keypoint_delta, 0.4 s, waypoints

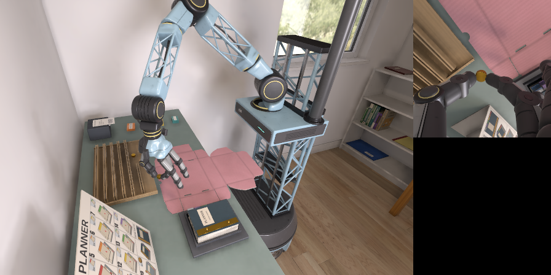R -164 600 646, 4 100 -2, 95 -4 -30, 14, tips 0 -22 176, 30 100 174, 0 16 178, -30 102 173. Base. Camera 717, 2 55 84, 100 -3 0

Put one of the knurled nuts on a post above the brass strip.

R565501427515499491488500520t500509497i500495502m500487495r500494503
